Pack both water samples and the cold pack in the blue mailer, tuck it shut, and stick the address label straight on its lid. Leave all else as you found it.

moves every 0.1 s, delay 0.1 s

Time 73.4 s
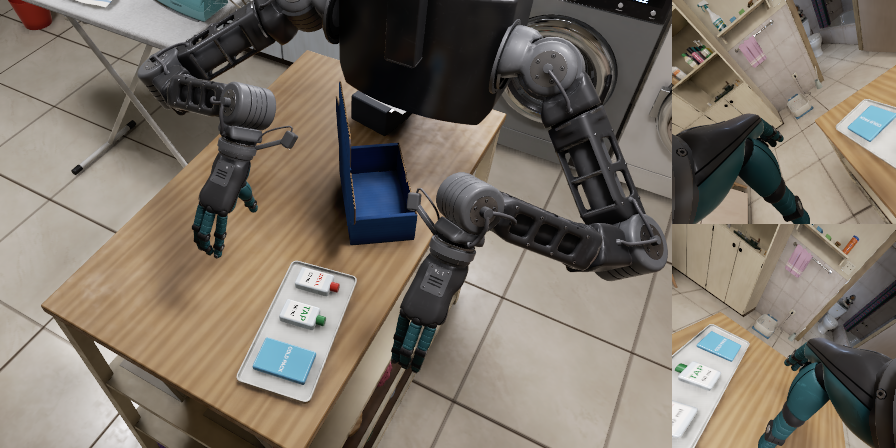C549 R452707429500600500451499413096t515488623i521606624m504606625r487607622e410691518 L530706376501600500549499587096t515512623i521394624m504394625r487393622e619702412

hold
R500499500 L500499500
R500495500e500495500 L500495500e500495500
R500490500e500490500 L500490500e500490500
R500485500e500484500 L500485500e500484500
R500481500e500481500 L500481500e500481500
R500476500e500478499 L500476500e499478499
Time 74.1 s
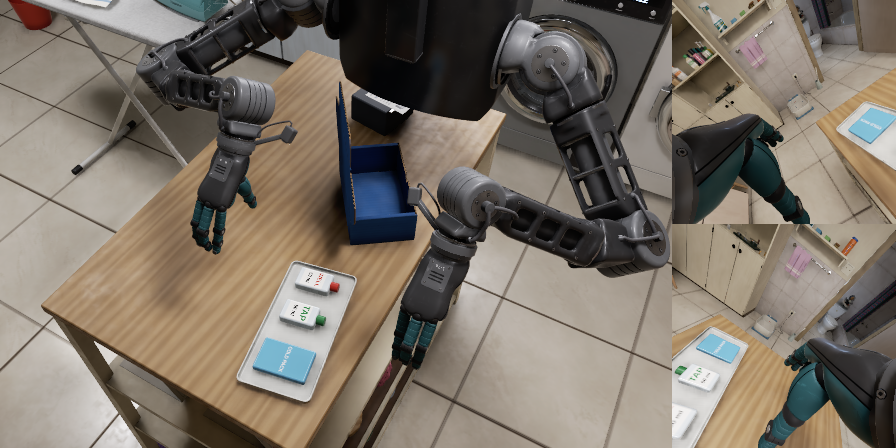C549 R452703429500600500451499413096t515488623i521606624m504606625r487607622e410688518 L530702376501600500549499587096t515512623i521394624m504394625r487393622e619699412

R500473500e500477498 L500473500e498477498
R500474500e500478498 L500475500e498478498
R500478500e500479499 L500478500e500479500
R500480500e500479500 L500480500e500479501
R500479500e500478500 L500479500e500478500
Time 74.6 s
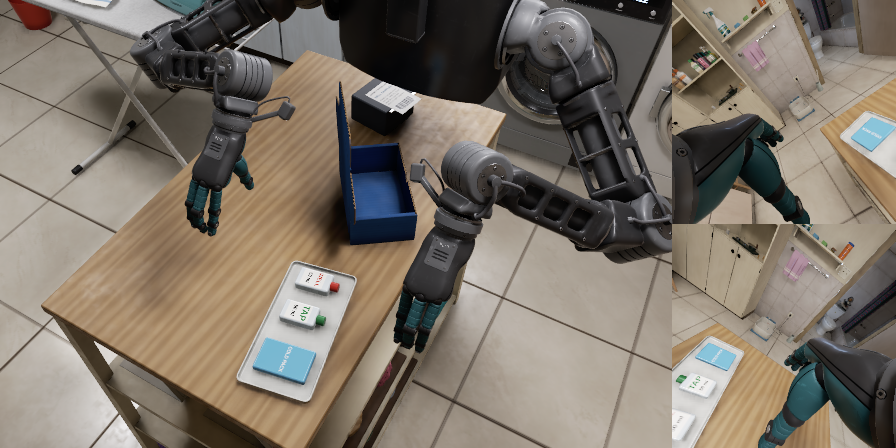C549 R452690429500600500451499413096t515488623i521606624m504606625r487607622e410675518 L530689376501600501549499587096t515512623i521394624m504394625r487393622e619686412

R500479500e500478500 L500479500e500478500
R500478500e500478500 L500478500e500478500
R500479500e500478501 L500479500e500478501
R500478500e500477500 L500478500e500477500
R500479500e500478500 L500478500e500478500
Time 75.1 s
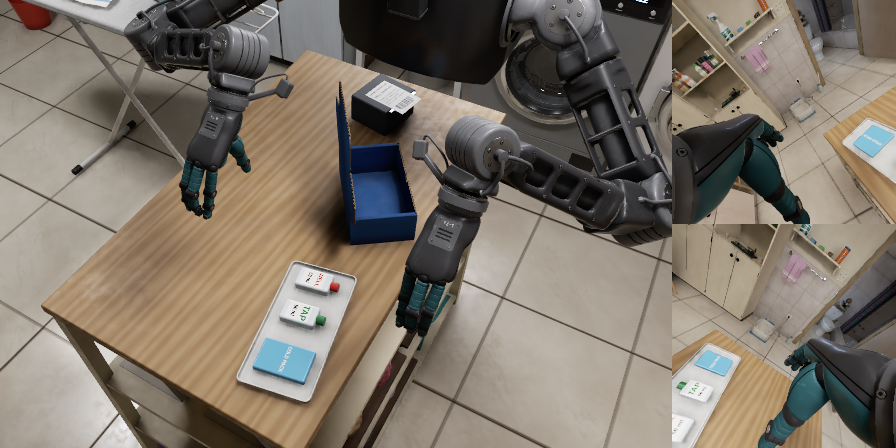C549 R452680429500600500451499413096t515488623i521606624m504606625r487607622e410666518 L530679376501600500549499587096t515512623i521394624m504394625r487393622e619677412

R500477500e500478499 L500477500e499478500
R500478500e500478500 L500478500e500478500
R500477500e500478500 L500478500e500478500
R500479500e500479500 L500479500e500478500
R500478500e500479500 L500478500e500478500
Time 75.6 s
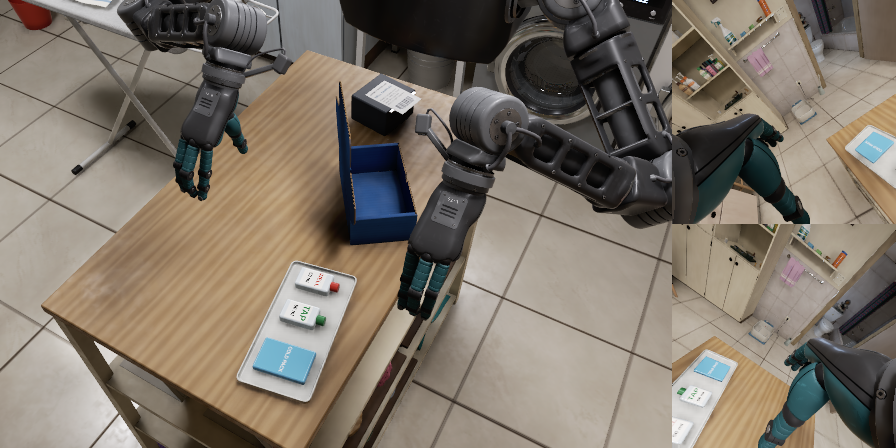C549 R452669429500600500451499413096t515488623i521606624m504606625r487607622e410655518 L530668376501600500549499587096t515512623i521394624m504394625r487393622e619666412

R500479500e500478500 L500478500e500478500
R500478500e500478500 L500478500e500478500
R500479500e500478500 L500479500e500479501
R500478500e500478500 L500478500e500478500
R500479500e500478500 L500478500e500478500
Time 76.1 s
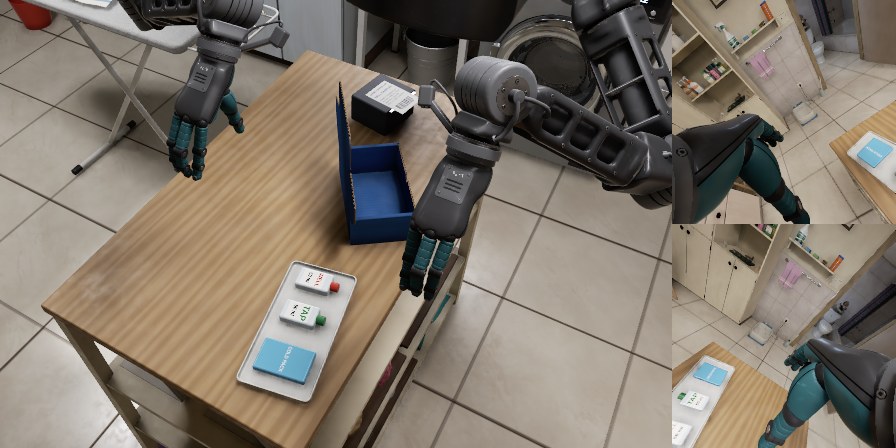C549 R452658429499600500451499413096t515488623i521606624m504606625r487607622e410644518 L530657376501600500549499587096t515512623i521394624m504394625r487393622e619655412

R500478500e500478500 L500478500e500478500
R500478500e500478500 L500479500e500478500
R500480500e500479501 L500481500e501479501
R500485500e501480502 L500485500e502480502
R500491500e501486502 L500490500e502486502
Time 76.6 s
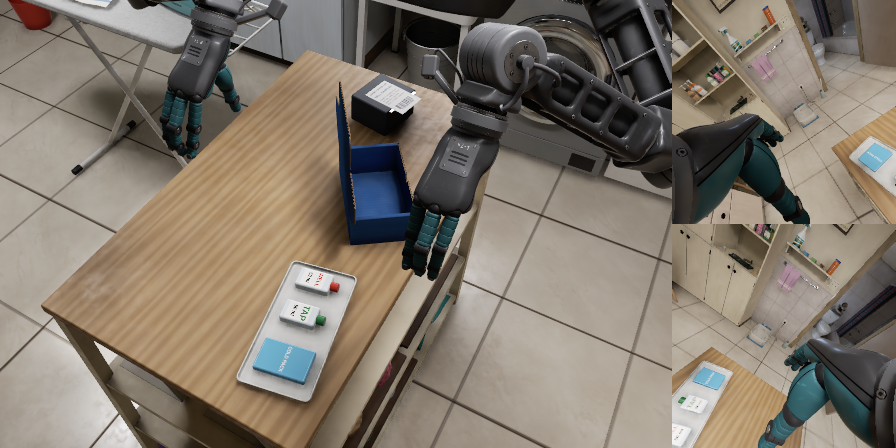C549 R452647429500600500451499413096t515488623i521606624m504606625r487607622e410633518 L530647376501600500549499587096t515512623i521394624m504394625r487393622e619644412

hold
R500499500
hold
hold
hold
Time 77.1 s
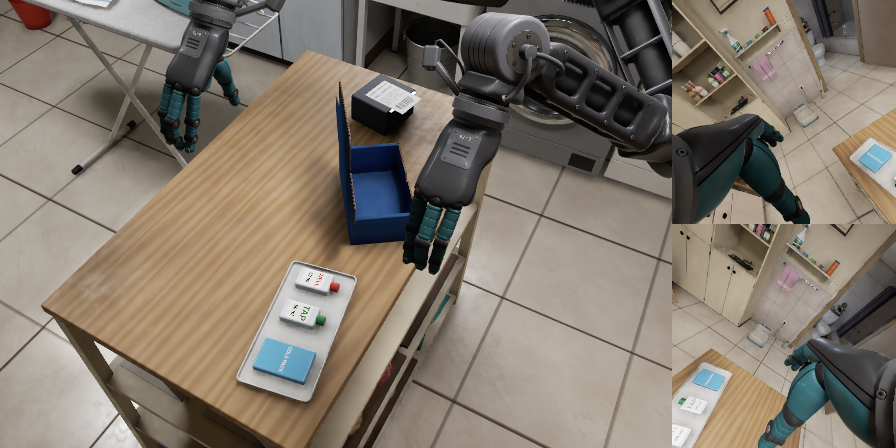C549 R452645429500600500451499413096t515488623i521606624m504606625r487607622e410629518 L530644376501600501549499587096t515512623i521394624m504394625r487393622e619641412

hold
L496505505500508500500t500490501i500510501m500511500r500511500
L492511511500516499500t500489501i500512501m500512500r500512500
L489517515500520499500t500486501i500513500m500512500r500512500
L489520515500520500500t500488500i500511500m500512500r500512500
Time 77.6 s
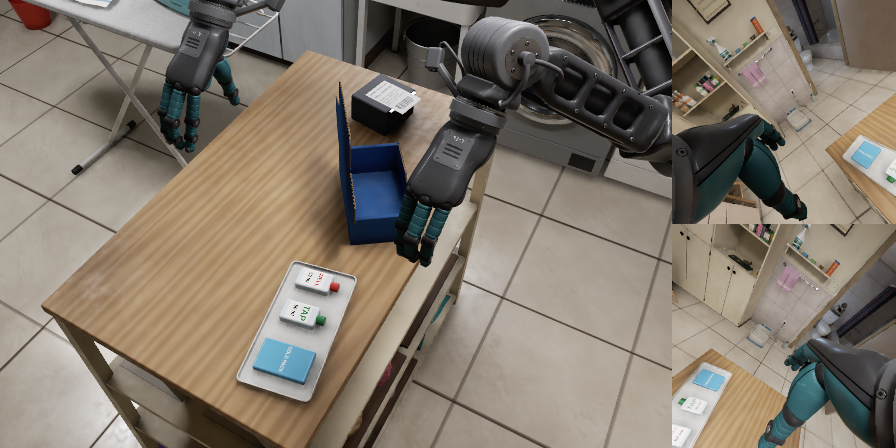C549 R452645429500600500451499413096t515488623i521606624m504606625r487607622e410629518 L528647378502600500560499580082t515502624i521405625m504404625r488404622e620641413

L489521515500520500500i500505500m500507500r500507500
L489521514499520500500t500492500i500505500m500503500r500507500
L489521514499520499500t500496500i500504500m500504500r500504500
L490522514500520499500t500492500i500505500m500503500r500504500
L490522514500520500500t501481498i500511499m500507499
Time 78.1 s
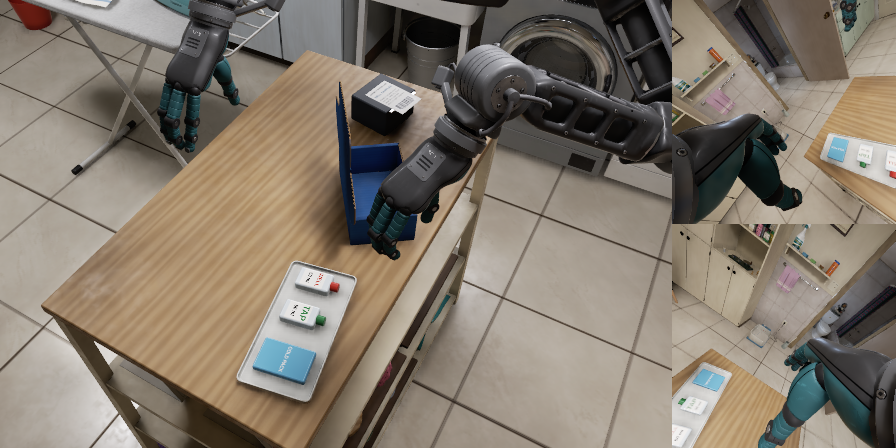C549 R452645429500600500451499413096t515488623i521606624m504606625r487607622e410629518 L522658386503600499584498554060t515490624i521416625m504414625r488415622e623643416

L489522514500520500500t500497500i500503500m500501500
L490522514500520499500t500506500i500498500m500501500
L489522513500520499500
L490522513500520500500
L490522514500520500500
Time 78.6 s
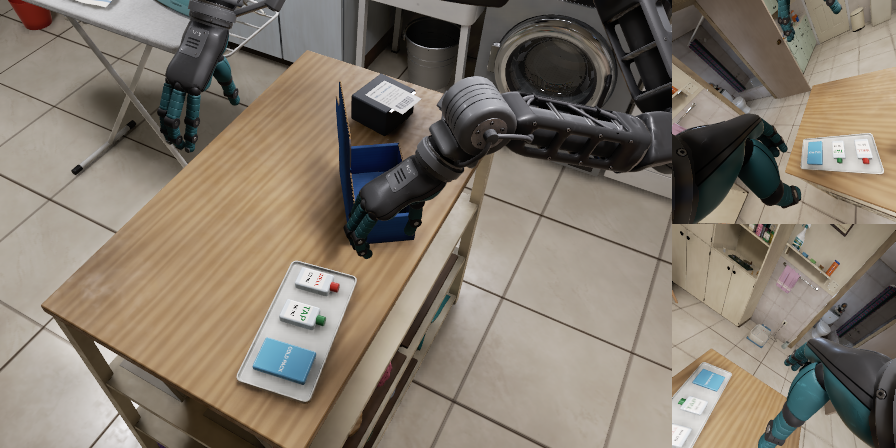C549 R452645429500600500451499413096t515488623i521606624m504606625r487607622e410629518 L517669392503600498598497522055t515488624i521418625m504417625r488417622e623645418

L490522514500520499500
L489522514499520499500
L489522514500520500500
L490522513500520500500
L489521513500520499500
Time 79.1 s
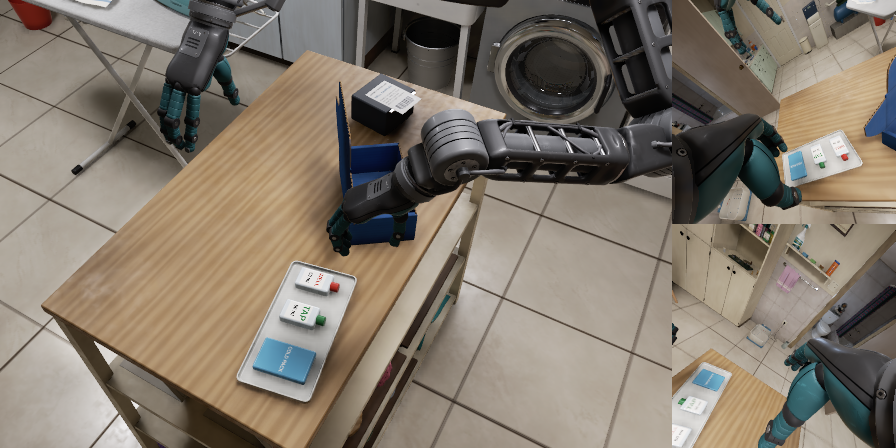C549 R452645429499600500451499413096t515488623i521606624m504606625r487607622e410629518 L512680399503600497599497487056t515489624i521418625m504417625r488417622e619647418

L489521513499520499500
L489521514499520499500
L490522514500520499500
L489522514500520499500
L489522513500520500500
